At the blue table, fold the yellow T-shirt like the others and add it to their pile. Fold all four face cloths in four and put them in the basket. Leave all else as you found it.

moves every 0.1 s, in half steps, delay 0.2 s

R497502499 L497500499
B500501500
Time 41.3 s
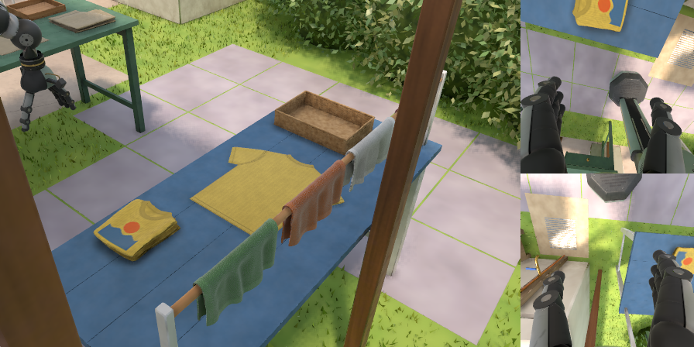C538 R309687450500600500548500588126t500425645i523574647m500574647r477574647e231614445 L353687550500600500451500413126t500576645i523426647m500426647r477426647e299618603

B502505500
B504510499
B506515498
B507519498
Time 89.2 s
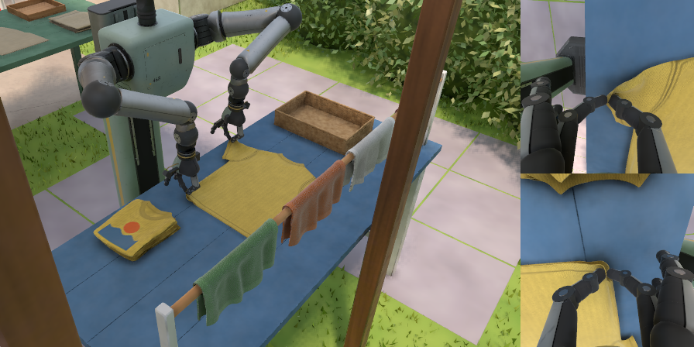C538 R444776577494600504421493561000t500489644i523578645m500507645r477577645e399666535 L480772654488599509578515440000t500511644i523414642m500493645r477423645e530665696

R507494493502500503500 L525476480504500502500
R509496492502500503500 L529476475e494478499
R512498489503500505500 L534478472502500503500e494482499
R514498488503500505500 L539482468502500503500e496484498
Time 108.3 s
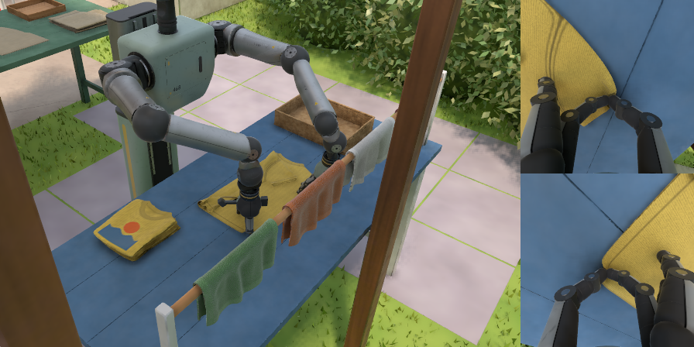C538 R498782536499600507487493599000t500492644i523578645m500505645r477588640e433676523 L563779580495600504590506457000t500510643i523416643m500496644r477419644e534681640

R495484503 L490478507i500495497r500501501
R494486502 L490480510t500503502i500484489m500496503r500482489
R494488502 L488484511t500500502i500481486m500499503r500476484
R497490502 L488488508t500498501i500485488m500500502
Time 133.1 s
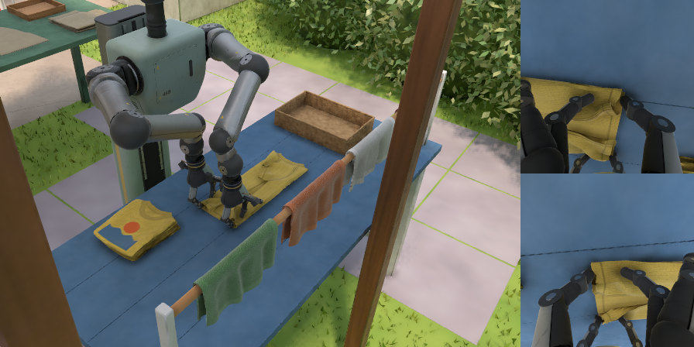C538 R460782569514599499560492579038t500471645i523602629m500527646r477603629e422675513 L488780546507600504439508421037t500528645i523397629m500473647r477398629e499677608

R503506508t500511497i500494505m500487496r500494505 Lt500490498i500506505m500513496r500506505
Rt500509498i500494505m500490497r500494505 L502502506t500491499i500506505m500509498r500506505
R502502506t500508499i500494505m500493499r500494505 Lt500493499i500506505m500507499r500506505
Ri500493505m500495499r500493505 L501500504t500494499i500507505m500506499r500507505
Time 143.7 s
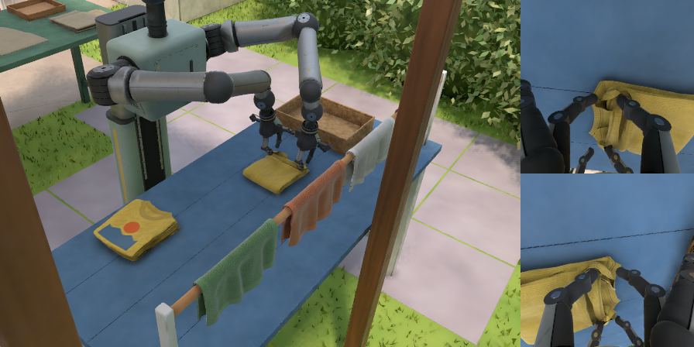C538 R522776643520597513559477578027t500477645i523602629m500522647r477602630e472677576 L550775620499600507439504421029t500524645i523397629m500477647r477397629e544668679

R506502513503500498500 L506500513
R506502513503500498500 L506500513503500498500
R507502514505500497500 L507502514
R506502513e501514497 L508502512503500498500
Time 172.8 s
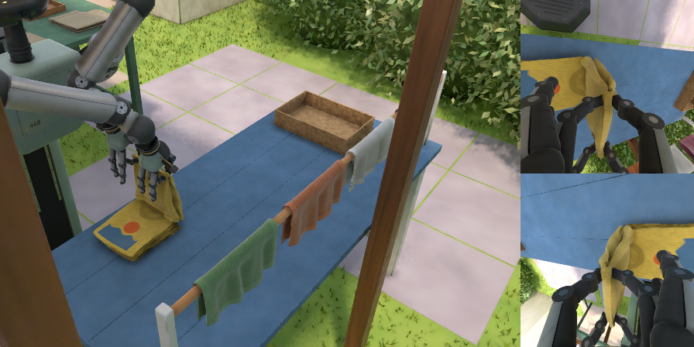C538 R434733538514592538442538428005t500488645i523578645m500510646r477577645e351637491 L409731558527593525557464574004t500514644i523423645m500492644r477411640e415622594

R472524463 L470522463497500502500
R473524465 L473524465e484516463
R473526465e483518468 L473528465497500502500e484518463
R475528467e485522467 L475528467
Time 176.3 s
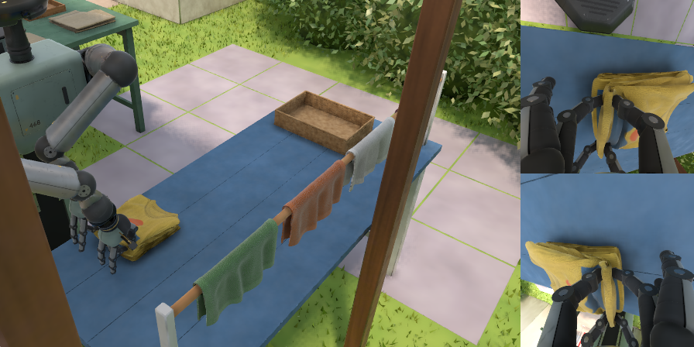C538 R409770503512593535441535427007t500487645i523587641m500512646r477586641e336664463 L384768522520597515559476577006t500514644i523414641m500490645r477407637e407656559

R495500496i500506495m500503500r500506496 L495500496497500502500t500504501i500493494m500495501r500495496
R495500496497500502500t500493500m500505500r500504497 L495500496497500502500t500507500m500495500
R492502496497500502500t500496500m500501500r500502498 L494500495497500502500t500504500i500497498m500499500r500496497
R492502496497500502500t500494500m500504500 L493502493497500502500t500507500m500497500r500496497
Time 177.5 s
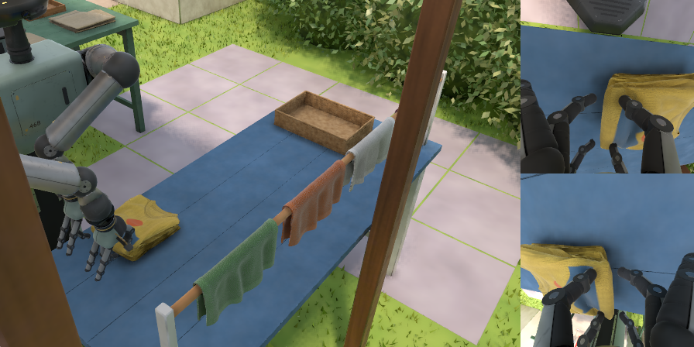C538 R405770498506596528440525424032t500474645i523603629m500524647r477600631e336662464 L380768517515599508560484578034t500527645i523397629m500476647r477398629e409657559

R499498498498502501500t500499500m500501500 L498494501498504501500t500502500m500499500
R498494501498504501500t500496500m500504500 L499488503500506500500t500505499m500496499
R498492501498508501500t500499500m500501500 L499482503500508500500t500500499m500499500
R497488499497512502500t500496500m500504500 L501474504501512502500t500503500m500496500
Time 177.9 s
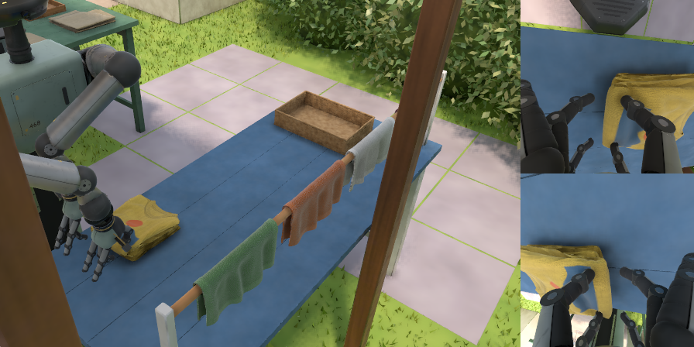C538 R404769497505596526439524425037t500472645i523603629m500527647r477600631e336661464 L380767517514599507562486577040t500530645i523397629m500473647r477398629e409655560

R497484499497514502500t500493500m500507500 L503466505501514502500t500505500m500493500
R497482499497518502500t500490500m500510500 L508458509500516500500t500508500m500491500
R496482501497518502500 L509458513500518500500t500507500e507462524
R498488501497512502500 L504474509501512502500e504474517
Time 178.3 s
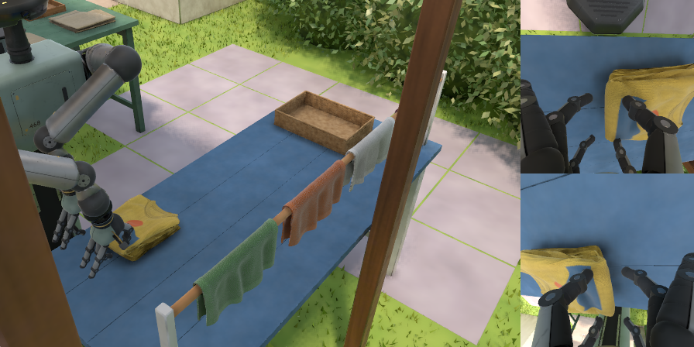C538 R404766496506597523430521432050t500466645i523603629m500533647r477600631e334660464 L380759518514599505570486570051t500535645i523397629m500466647r477398629e410650563

R498496501m500502500 L502492503
L500502500500500500500
hold
R498498501500502500500 L501498504500502500500
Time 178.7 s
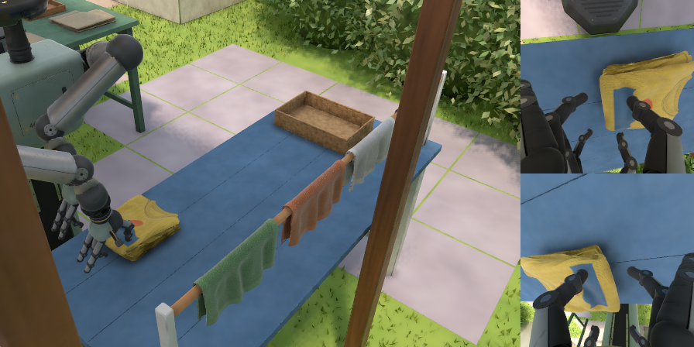C538 R404764496506597522426519435059t500461645i523603629m500538647r477600631e334659464 L381756518514599505574486566059t500539645i523397629m500463647r477398629e411647566

R498488501498512501500 L509478513500512500500
R497478499498522504500 L520456522498522501500
R494470499496526505500 L528448534499526503500
R496468498493528505500 L534452539501528502500
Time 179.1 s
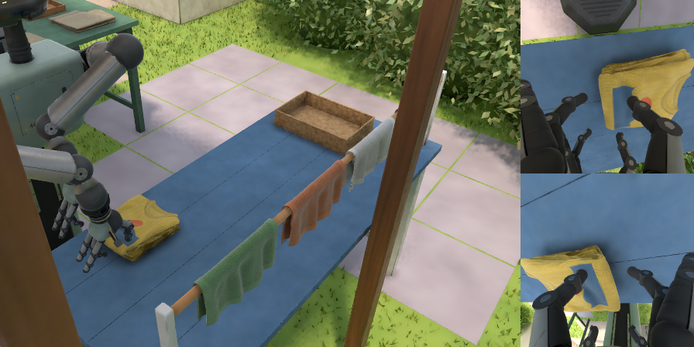C538 R403762496507598521422518440059t500461645i523603629m500538647r477600631e332658464 L383752520514599504578486562059t500539645i523397629m500463647r477398629e413643570

R496470498493528505500 L538460542501528502500
R496470498496528505500 L539464543501528502500e529464563
R496470498496528505500 L542468547501528502500e526466567
R496468498495528506500 L544472550501528502500
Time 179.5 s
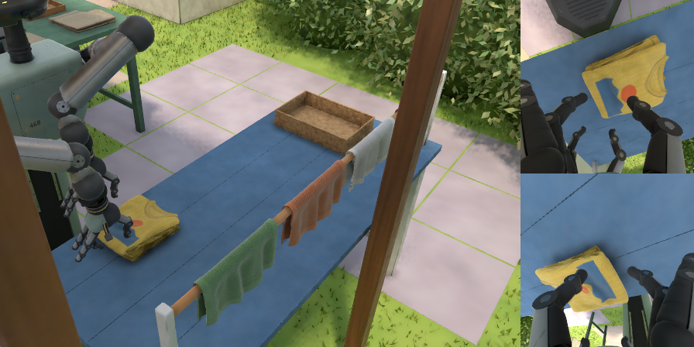C538 R403755495507598516411513457059t500461645i523603629m500538647r477600631e331654464 L391742528513599501589488544059t500539645i523397629m500463647r477398629e420635583

R496468498495528506500 L544476550501530502500
R498470497493528505500 L547480550501528502500
R497470495495530503500 L547482550501528502500
R496470498496528505500 L547486550501528502500
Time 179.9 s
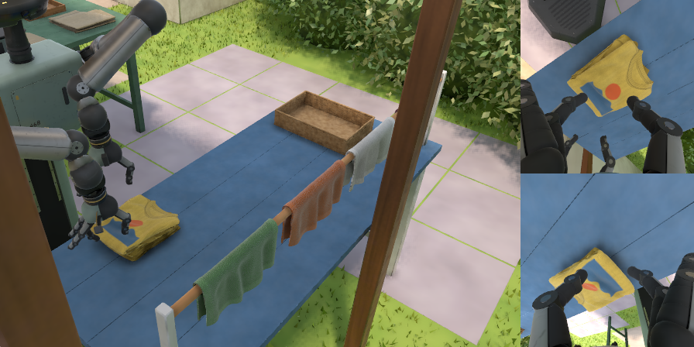C538 R402748494506599511403508477059t500461645i523603629m500538647r477600631e330651466 L400736538512599499597489523059t500539645i523397629m500463647r477398629e427630598

R496470498495528506500 L547488550501528502500e521490573
R498470497495528506500 L548490552501528502500
R498470497495528503500 L545490552500528500500
R497472495495526503500 L544494550500526500500
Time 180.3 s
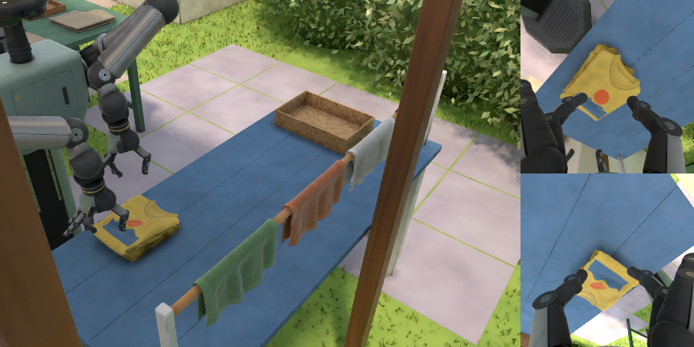C538 R402741493504600506400504498059t500461645i523603629m500538647r477600631e331647468 L411733549510599497600490502059t500539645i523397629m500463647r477398629e432629615

R497474495496524505500 L539496543501524502500
R498476497496522505500e506480515 L536498538501522502500
R499482498497518502500e504478517 L531498535500518500500
R497484499497516502500e503480515 L525498529500516500500
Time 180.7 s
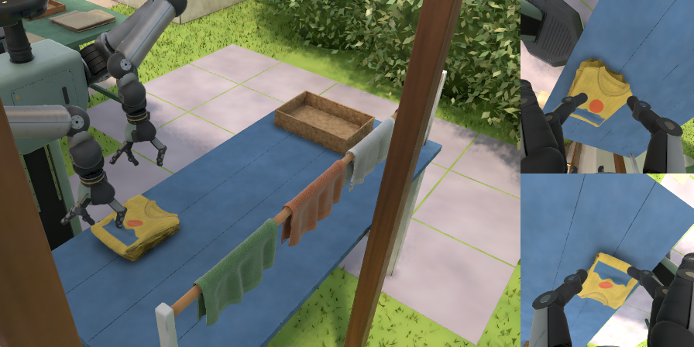C538 R401735491502600503401501517059t500461645i523603629m500538647r477600631e331644470 L421731559508600495598491483059t500539645i523397629m500463647r477398629e436631629

R497486499497512502500e503482515 L519498524502512499500
R499490498498510501500e502484513 L514500517502508499500
R499496498e501488509 L511500512500506500500
R497498499500504500500e502496503 L505500507500504500500
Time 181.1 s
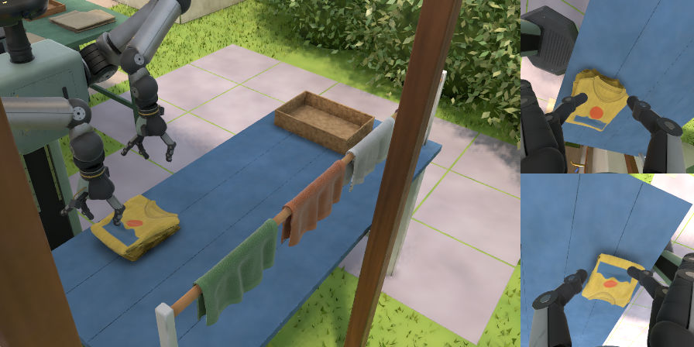C538 R401732491500600500404500528059t500461645i523603629m500538647r477600631e331640473 L426731564507600495596491472059t500539645i523397629m500463647r477398629e437632636

L501502504
hold
R498500501
R498500501
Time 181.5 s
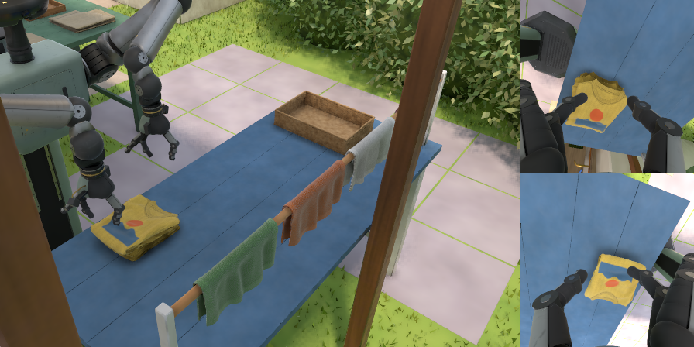C538 R401731490500600500405500530059t500461645i523603629m500538647r477600631e331639473 L427731565507600495595492470059t500539645i523397629m500463647r477398629e437632637

hold
B506503500
B517507500
B529512500
B538516500
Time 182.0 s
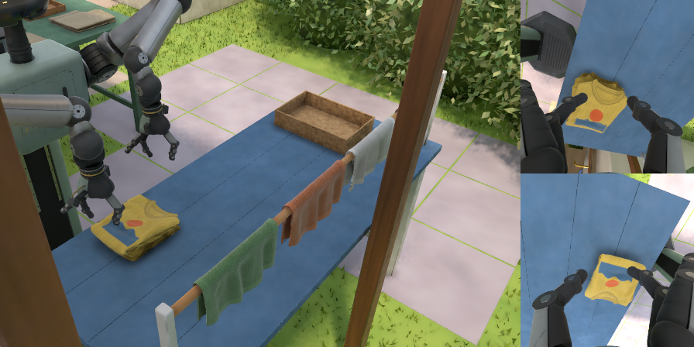C538 R402730490500600500405500530060t500461645i523603629m500538647r477600631e334639473 L428730565508600495595491470059t500539645i523397629m500463647r477398629e440632636

B545520500
B549521500
B550522500
L498500501 B548521500
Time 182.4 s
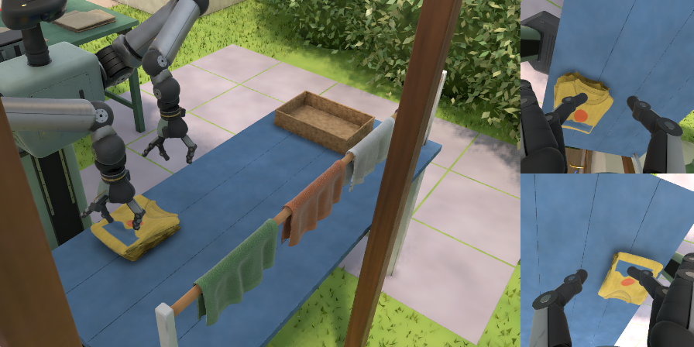C538 R424731485500600500405500530060t500461645i523603629m500538647r477600631e354639467 L450731559507600495595492470059t500539645i523397629m500463647r477398629e459632631

B543518500
B534514501
B524511501
B513506500
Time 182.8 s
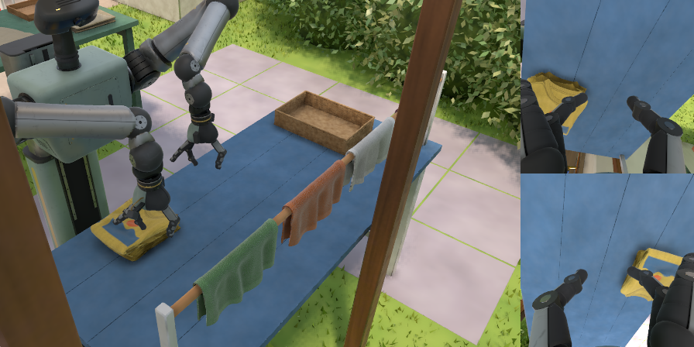C538 R444731479500600500405500530060t500461645i523603629m500538647r477600631e374639462 L471731554507600495595492470059t500539645i523397629m500463647r477398629e479632626

hold
hold
hold
hold
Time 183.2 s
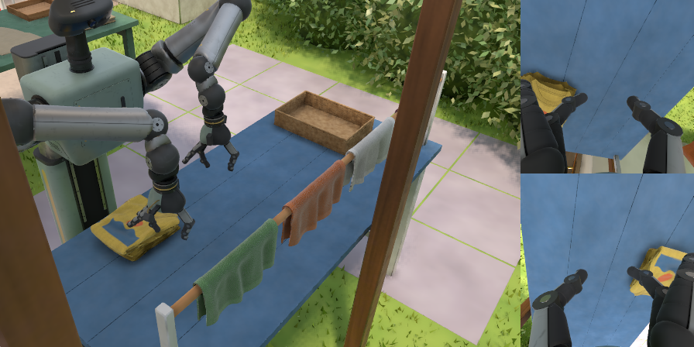C538 R447731479500600500405500530060t500461645i523603629m500538647r477600631e377639461 L474731554507600495595492470059t500539645i523397629m500463647r477398629e483632626

hold
hold
hold
hold
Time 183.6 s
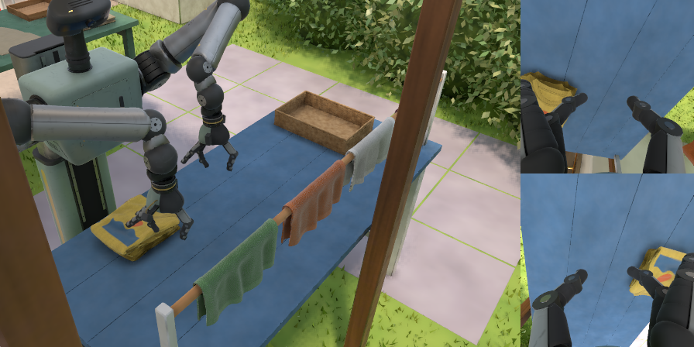C538 R447731479500600500405500530060t500461645i523603629m500538647r477600631e377639461 L474731554507600495595492470059t500539645i523397629m500463647r477398629e483632626

R499498498t500501500m500499500r500502498 L499498498t500499500m500501500
R501496497t500505499i500499501m500493499r500501499 L501496494t500496500i500501501m500507499r500501501
R499492496499502498500t500502500i500500499m500499500r500502498 L502490489499502498500t500499500i500501500m500501500r500499500
R499486491499502496500t500504500m500496500 L501484484t500496500m500504500
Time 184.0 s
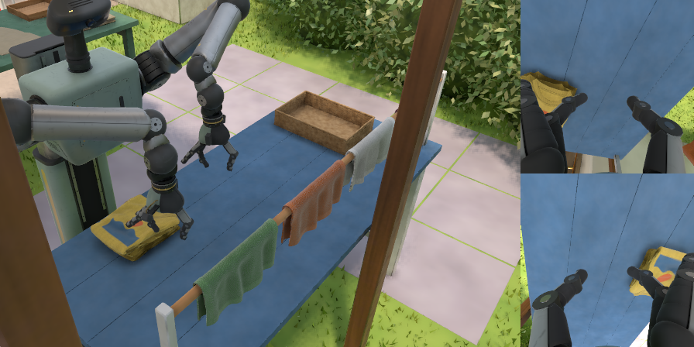C538 R447730478500600500405500530059t500461645i523603629m500538647r477600632e377639462 L474730553507600495595492470059t500539645i523397629m500463647r477398629e483632625

R498480487499504496500t500502500i500501499m500499500 L504478478496504498500t500495500m500503500
R500476483499504496500t500504499i500501499m500492499r500502498 L507472471496504498500i500497498m500504500
R504470481498504494500t500501500i500503497m500499500r500503497 L509466464496504498500t500498500m500504500
R506464477498506494500t500501500m500499500 L509464457495506496500t500493499i500498498m500511498r500501501
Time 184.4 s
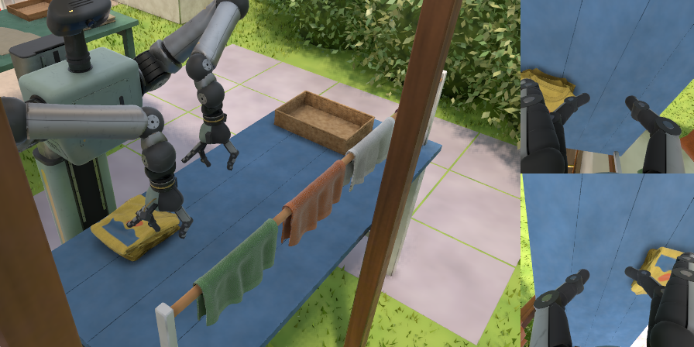C538 R448727476502600500405502532051t500464645i523600632m500534646r477599632e374637461 L475726549508599493594490468050t500535645i523402633m500467647r477398630e481630623

R505460472497508492500t500507499i500502498m500491499r500502498 L512458450492508496500t500499500i500498498m500501500r500499499
R506458467497508492500t500501500i500503497m500499500r500504496 L515454444492508496500t500499500m500498500r500498498
R509456464497508492500t500503500m500497500r500504496e482470517 L519454439492508496500r500498498e480480468
R510456462497508492500t500499501m500504501r500504496e483466521 L521456435492508496500
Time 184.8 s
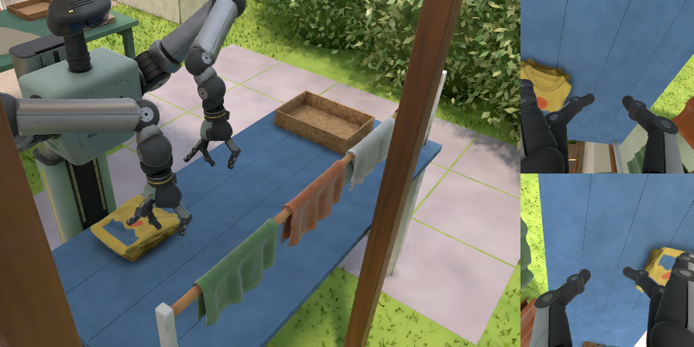C538 R450717469508600498408508537040t500468644i523599633m500527646r477598633e370635461 L478716537510599488592486464042t500531645i523398630m500472646r477399631e479627618

R512456460496508491500 L523458435492508496500
R513458459496508491500 L523460435494508495500
R517462457496508491500 L526464431494508495500
R518464456496508491500 L528468427491508494500
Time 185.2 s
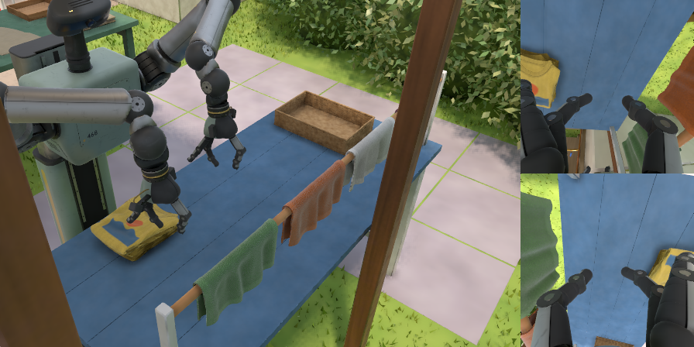C538 R452709461514599495410514542044t500468645i523598633m500530647r477598633e367630464 L482707524512598483590482459044t500532645i523398629m500470646r477399631e475624610

R520466455496508491500r500504496 L529472429491508494500
R523468455496508491500 L530474431491508494500
R524474454499508491500 L532480430492508496500e484502448
R526480453499508491500 L533484429492508496500
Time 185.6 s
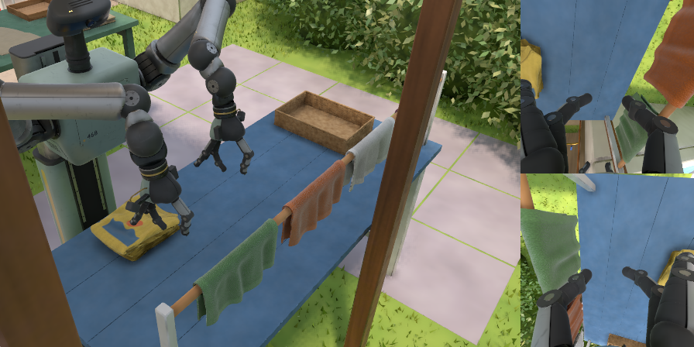C538 R457701451520598492414521547045t500467645i523598633m500530647r477598634e368629465 L489700508514596477586476455045t500532645i523398629m500470646r477399631e472623599

R529484451496508491500 L534486426491508494500
R531488450496508491500r500504496 L537492426491508494500
R530492452496508491500 L537496431492508496500
R533496456496508491500 L534500433492508496500
